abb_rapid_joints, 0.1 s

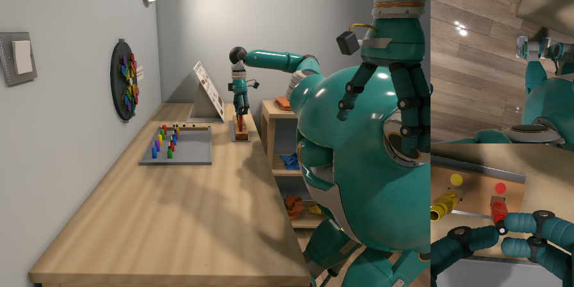R joints -53 63 88 126 -73 100 92, 174 -517 110, -4 8 -100, 0 100 8, 2, tips 0 -12 129, 12 10 131, -12 6 130. L joints 170 105 -82 131 -35 116 -17, 242 285 309, 0 0 -100, 0 -100 0, 126, tips 0 75 145, 12 -74 147, -12 -74 147. Torso joints 360. Base. Camera 580 645 441, -23 -91 -35, -97 25 0
T_ROB_R: MoveAbsJ [-52.8,62.7,87.7,126.1,-72.6,99.5,92.4], vmax, fine, tool0;
T_ROB_R: g_MoveTo 2.4;
T_ROB_R: Set_thumb [0.0,-11.6,129.4];
T_ROB_R: Set_index [11.5,9.8,131.2];
T_ROB_R: Set_middle [-11.5,6.0,129.8];
T_ROB_L: MoveAbsJ [169.9,105.4,-82.0,130.6,-34.5,115.7,-17.1], vmax, fine, tool0;
T_ROB_L: g_MoveTo 126.1;
T_ROB_L: Set_thumb [0.0,75.1,145.4];
T_ROB_L: Set_index [11.5,-74.0,146.6];
T_ROB_L: Set_middle [-11.5,-74.0,146.6];
Set_torso [360.4];
Set_base [0.0,0.0,0.0];

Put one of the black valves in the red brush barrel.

T_ROB_R: g_MoveTo 4.4;
T_ROB_R: Set_thumb [0.0,-13.1,129.5];
T_ROB_R: Set_index [11.5,11.3,131.2];
T_ROB_R: Set_middle [-11.5,6.3,130.0];
Set_base [-0.1,-0.1,0.0];
